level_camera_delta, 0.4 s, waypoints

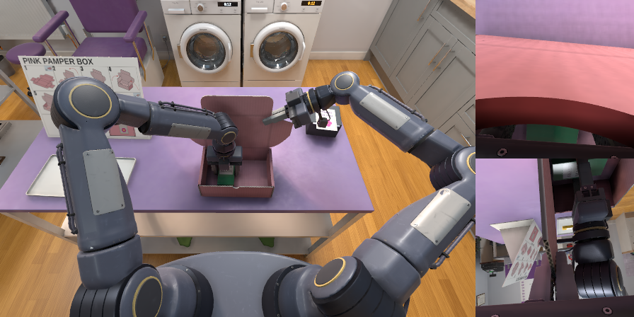R 89 484 480, -86 51 0, -2 -5 -100, 3. L -42 674 414, 0 100 0, 100 0 -2, 67. Base. Head 0 55. Camera 693, 0 82 57, 100 0 0

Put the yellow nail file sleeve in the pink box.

R499500500500500500501 L499500500500500500500 B500500500 E501499
